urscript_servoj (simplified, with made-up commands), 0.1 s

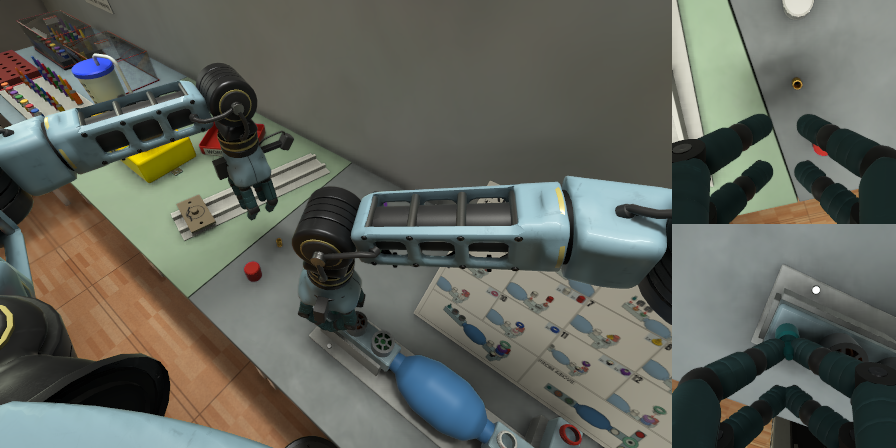R joints 99 -10 -107 92 -82 71 0, 316 132 96, 1 1 -100, 17 -99 -1, 0, tips 19 -6 130, 19 11 131, -19 6 130, -19 -3 130. L joints 69 73 -70 107 -96 91 -88, 443 348 132, -1 0 -100, -52 -85 1, 15, tips 19 16 131, 19 -15 131, -19 -16 131, -19 16 131. Torso joints 670. Base. Camera 120 33 585, 58 27 -77, 42 -91 0
right: servoj([1.7200, -0.1734, -1.8666, 1.6058, -1.4385, 1.2356, -0.0009])
right: rq_move(255)
right: set_thumb([0.019, -0.006, 0.130])
right: set_index([0.019, 0.011, 0.131])
right: set_middle([-0.019, 0.006, 0.130])
right: set_ring([-0.019, -0.003, 0.130])
left: servoj([1.2040, 1.2677, -1.2290, 1.8648, -1.6716, 1.5957, -1.5417])
left: rq_move(220)
left: set_thumb([0.019, 0.016, 0.131])
left: set_index([0.019, -0.015, 0.131])
left: set_middle([-0.019, -0.016, 0.131])
left: set_ring([-0.019, 0.016, 0.131])
set_torso([0.670])
set_base([0.000, 0.000, 0.0000])

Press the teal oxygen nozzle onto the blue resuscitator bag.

right: servoj([1.6920, -0.1795, -1.8903, 1.5860, -1.4452, 1.2198, -0.0148])
right: set_thumb([0.018, 0.024, 0.108])
right: set_index([0.021, -0.032, 0.095])
right: set_middle([-0.019, -0.034, 0.094])
right: set_ring([-0.019, 0.036, 0.093])
left: servoj([1.2055, 1.2646, -1.2284, 1.8590, -1.6706, 1.5982, -1.5447])
left: set_index([0.019, -0.016, 0.131])
set_torso([0.669])
set_base([0.000, 0.000, -0.0002])
